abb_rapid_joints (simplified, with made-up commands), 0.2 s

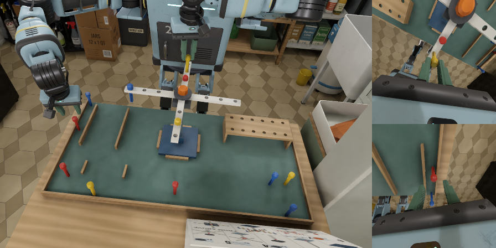R joints 114 54 -106 88 -82 93 18, 474 -380 969, -25 -7 -97, 26 -97 0, 42. L joints 133 16 -89 108 -64 90 -73, 348 9 1158, 0 0 -100, 26 -97 0, 17. Torso joints 472. Base. Camera 1061 30 1630, -66 -1 -75, -8 99 7
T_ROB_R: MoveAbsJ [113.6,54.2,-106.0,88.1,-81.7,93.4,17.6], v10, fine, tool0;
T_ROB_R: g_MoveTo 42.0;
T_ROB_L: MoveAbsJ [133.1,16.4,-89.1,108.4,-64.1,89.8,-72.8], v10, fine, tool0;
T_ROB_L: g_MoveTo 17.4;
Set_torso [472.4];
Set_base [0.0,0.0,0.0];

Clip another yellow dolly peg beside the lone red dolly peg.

T_ROB_R: MoveAbsJ [113.5,54.1,-106.0,87.9,-81.7,93.3,17.6], v10, fine, tool0;
T_ROB_L: MoveAbsJ [130.8,16.3,-90.8,110.2,-67.1,87.7,-71.8], v150, fine, tool0;
T_ROB_L: g_MoveTo 9.2;
Set_base [0.0,-0.1,0.0];
